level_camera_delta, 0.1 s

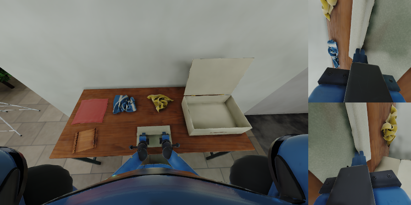R 83 853 305, -3 62 78, -3 -78 62, 2. L -86 852 297, -3 62 78, 3 79 -62, 2. Base. Camera 874, 0 80 60, 100 0 0

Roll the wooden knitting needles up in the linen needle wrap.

R500501499500500500501 L500500500500500500502 B500500500
